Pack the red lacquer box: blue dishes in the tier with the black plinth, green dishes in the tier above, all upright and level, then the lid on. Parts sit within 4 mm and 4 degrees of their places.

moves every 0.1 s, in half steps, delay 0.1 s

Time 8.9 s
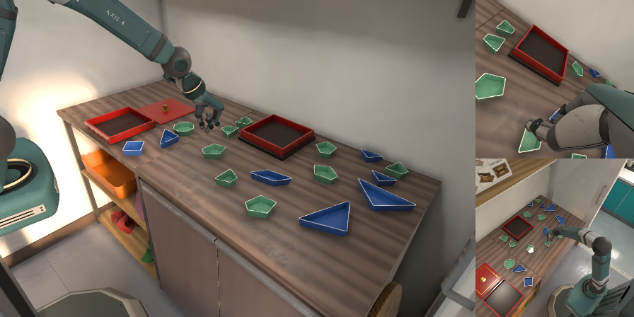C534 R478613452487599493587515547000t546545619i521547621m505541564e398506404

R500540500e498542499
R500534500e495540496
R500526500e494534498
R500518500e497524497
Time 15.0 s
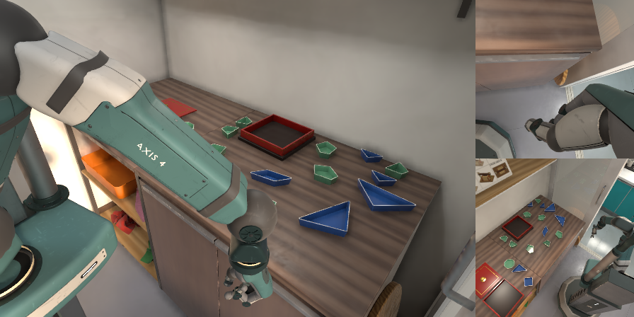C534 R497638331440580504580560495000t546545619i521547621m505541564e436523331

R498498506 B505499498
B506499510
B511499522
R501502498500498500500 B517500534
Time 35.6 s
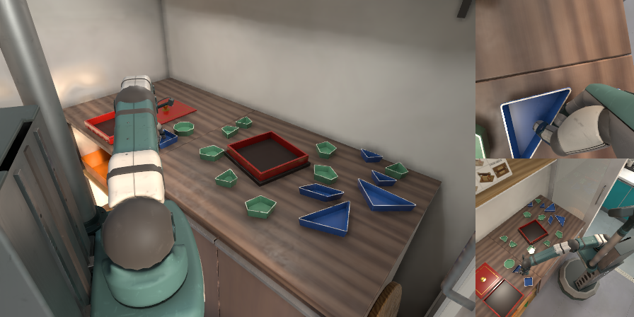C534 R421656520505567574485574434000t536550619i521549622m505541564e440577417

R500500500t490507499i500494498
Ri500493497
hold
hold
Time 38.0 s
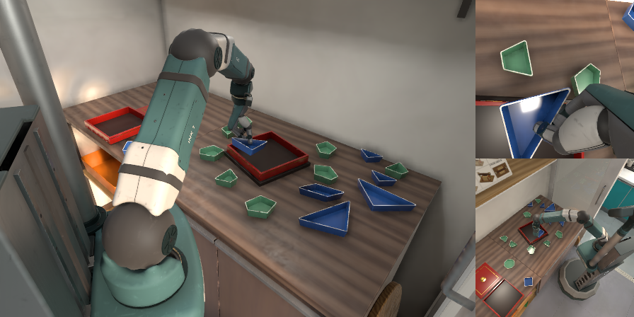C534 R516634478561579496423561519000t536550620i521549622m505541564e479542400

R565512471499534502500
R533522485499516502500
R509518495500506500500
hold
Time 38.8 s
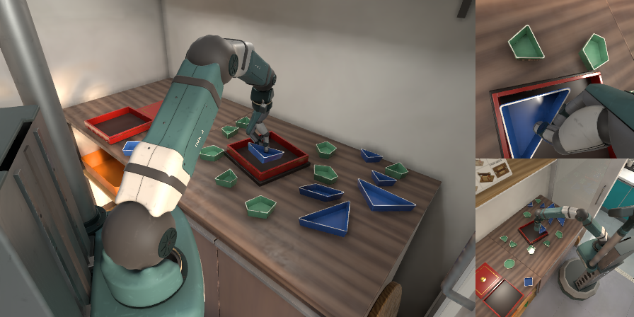C534 R527637472558580481428560535000t536550620i521549622m505541564e487545399

R497532497
R498530499
R498530499t494504499i500496498
R500530500
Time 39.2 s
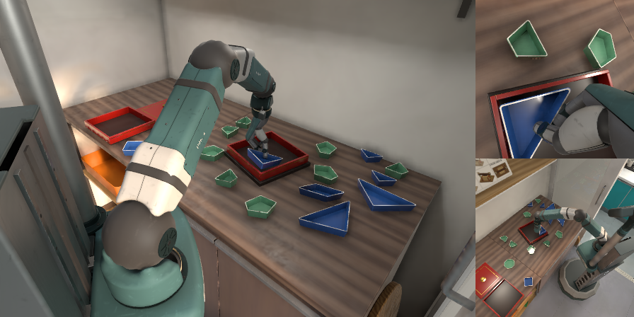C534 R527643471557580479428560536000t536550620i521549622m505541564e487548401

R500532500
R498528499
R498520496
R496514492
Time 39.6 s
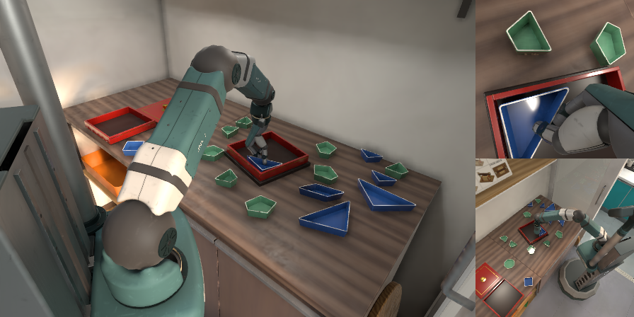C534 R527650471557580479428560536000t536549620i522548622m505541564e488551402

hold
hold
hold
R498500499500504500500
R498498499500508500500
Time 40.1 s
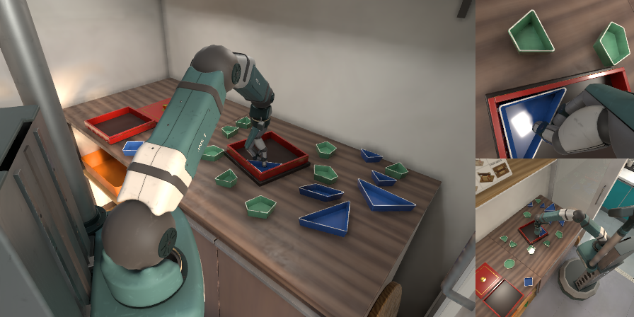C534 R526651470557580479428560536000t537549620i521548622m505541564e488550402

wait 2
R500500500
hold
Rt503495502i500499500
Rt503492502i500499500
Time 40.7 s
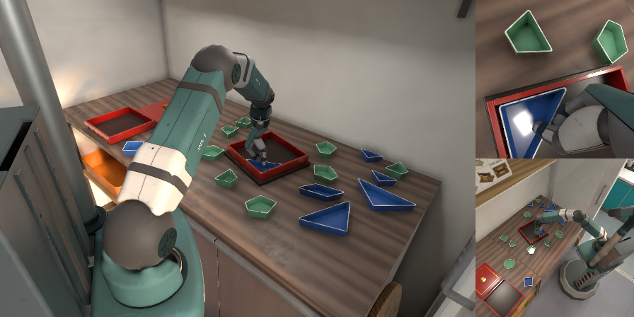C534 R526651470556580477430560538000t537549620i521548622m505541564e488550402

Rt503492502i500501500
Rt503496501i500501500
R500500500t504497500
Rt504498500
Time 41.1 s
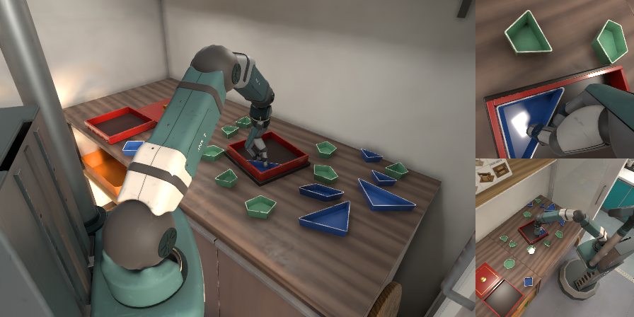C534 R526651470556580477430560538000t540542622i521548622m505541564e488550402

Rt504499499
Rt505500499
hold
hold
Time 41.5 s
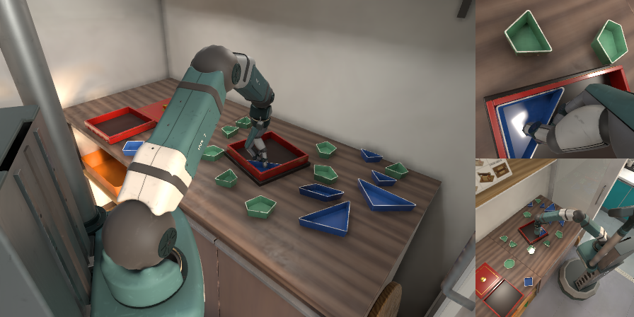C534 R526651470556580477430560538000t546540621i521548622m505541564e488551402

R500476503
R506452499500502500500
R525438476500518500500
R552442447499538502500
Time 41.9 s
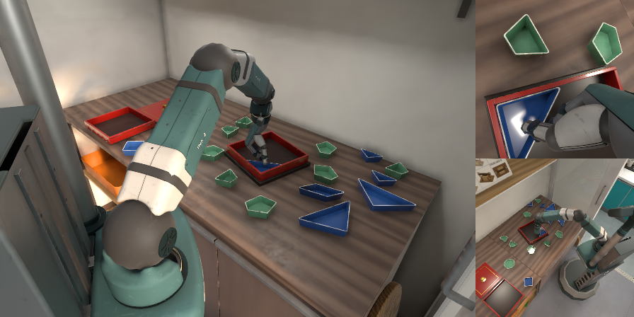C534 R527646470556580477430560538000t549540621i521548622m505541564e488549401

R575462419499556502500
R589486402497568503500
R593498393497572503500
R595500391499574502500
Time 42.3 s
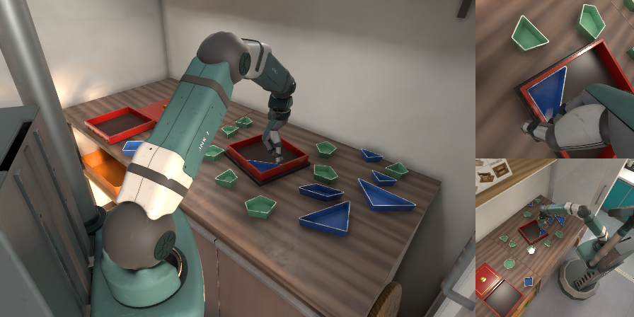C534 R540639455543580459447559561000t549540621i521548622m505541564e494542393

R593500390499576502500
R592500389499576502500
R589500389499574502500
R589500389499574502500
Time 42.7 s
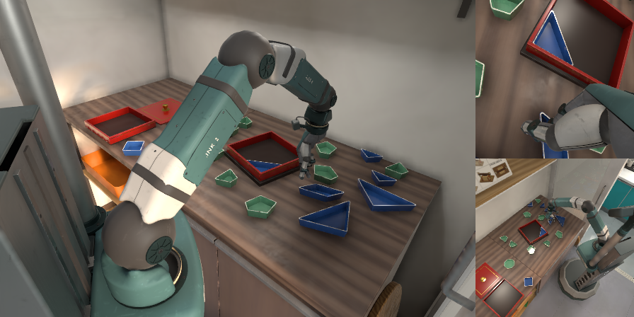C534 R558639431513581442485559579000t549540621i521548622m505541564e504540382

R589500389499576502500
R586504392499574502500
R569520409499560502500
R549540434499542502500
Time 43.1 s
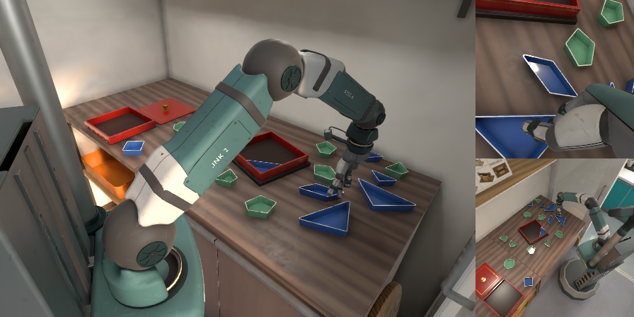C534 R573639411484580443523560577000t549540621i521548622m505541564e514541371

R525548466500522500500
R509542489
R500524500
hold
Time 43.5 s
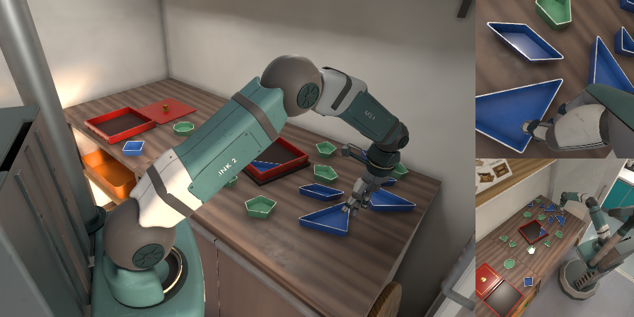C534 R582647400468580449542560568000t549540621i521548622m505541564e520546368

hold
R500500500500500500500
R500502500
R500516500
R500530500
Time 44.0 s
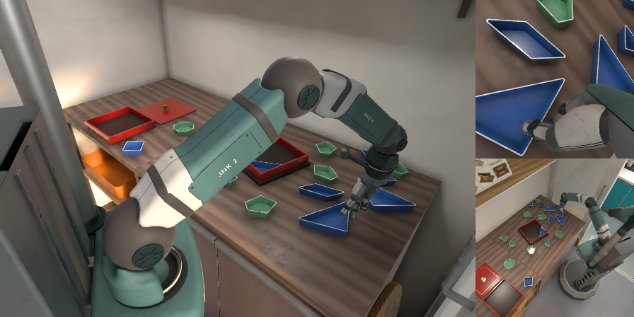C534 R582649400468580449542560568000t549540621i521548622m505541564e521546369

R500538500
R501534498
R500520497
R500506500
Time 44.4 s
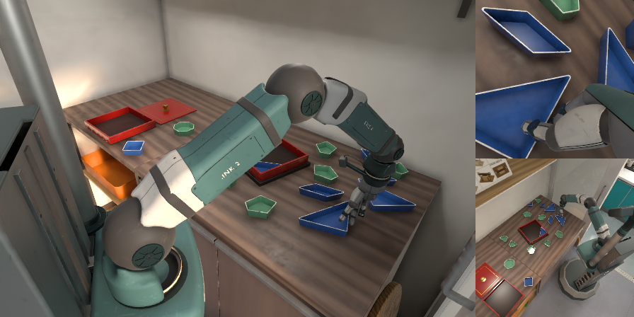C534 R582655400468580449542560568000t549540621i521548622m505541564e523550370

R500500500
hold
Rt488504500i499499499
Rt487511497
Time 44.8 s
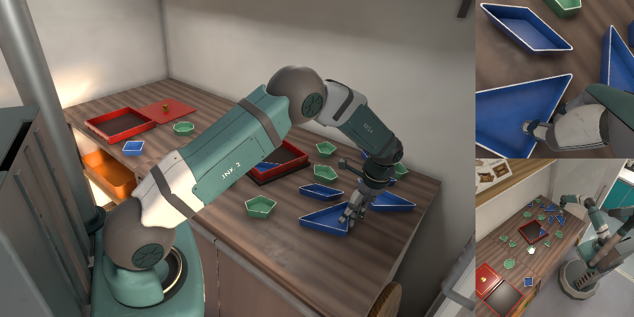C534 R582656400468580449542560568000t549540621i521548622m505541564e523550370

Rt488511497
Rt488513495
Rt487514494
Rt487515494
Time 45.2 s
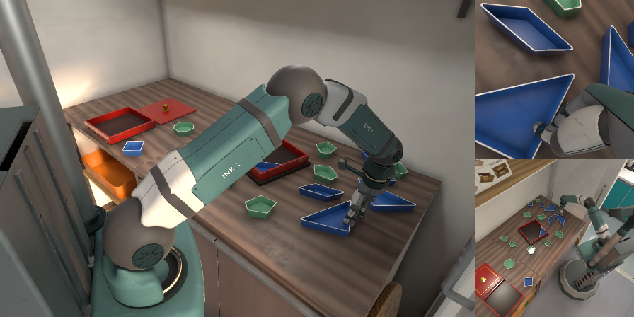C534 R582656399468580449542560568000t536549619i520548621m505541564e523550370

Rt487514495i501498500
Rt487512496i501497500
Ri501496499
Rt490510497
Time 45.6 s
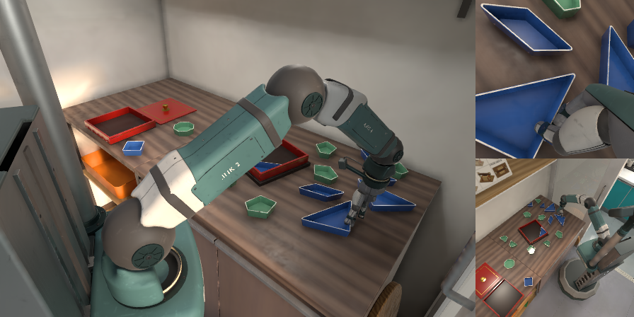C534 R582656399469580449542560568000t534550620i521549622m505541564e523550370

hold
hold
R497476500
R497446503
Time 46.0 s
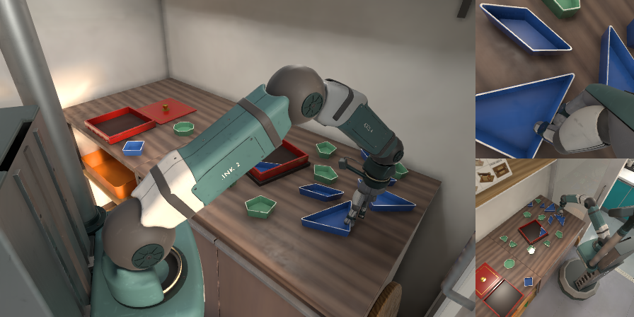C534 R582656399469580449542560568000t535550620i522549623m505541564e523550370

R494410513500508500500
R485396531500518500500
R463422568499536502500
R445464602497552503500
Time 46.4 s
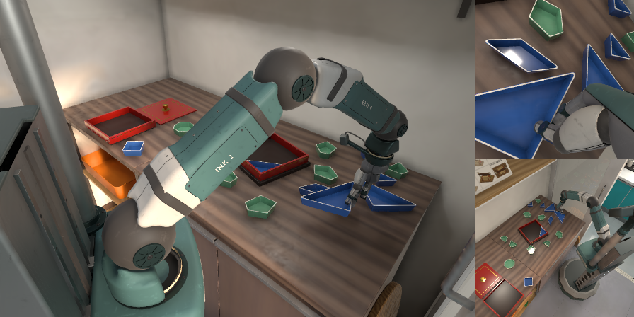C534 R579638404465580452548560564000t535551620i522550623m505541564e518543368

R436492618497562503500
R434498622499566502500
R432498620498566499500
R432500623498564499500
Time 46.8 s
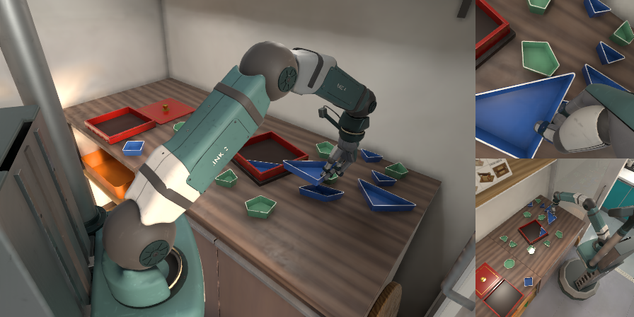C534 R565635429446579471570561537000t535551620i522550623m505541564e512543377

R432500623498564499500
R432500623497564500500
R431498625498566499500
R432500623498564499500
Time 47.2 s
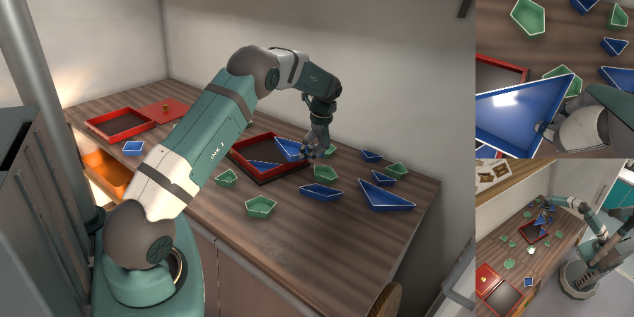C534 R552635453439579494579562505000t535551620i522550623m505541564e506547388

R437504614498560499500
R446510598498552499500
R467524559501532498500
R489532522501512498500
